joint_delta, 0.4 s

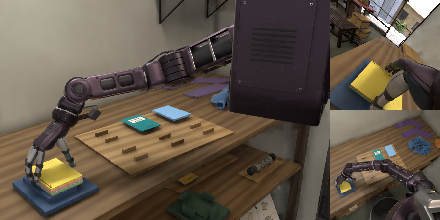R joints 60 8 -74 63 82 -53 -28, 520 119 56, -9 6 -99, 28 96 4, 81, tips 13 -11 103, 18 87 105, 4 89 105, -11 89 102, -23 85 87. Torso joints 699. Base. Camera -64 638 484, 45 -82 -35, -88 -47 0

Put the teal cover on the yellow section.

R518605508603534473507500t500500500i500502499m500500500r500501500l500502499 B500500500
